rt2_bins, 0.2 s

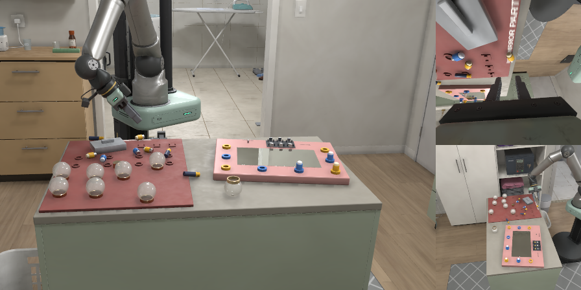R 365 -250 92, 23 60 -77, -92 40 4, 30. Base. Camera 1679 -989 563, -72 60 -35, 63 78 3

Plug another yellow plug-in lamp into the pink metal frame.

0 121 128 120 127 122 138 185 128 128 128
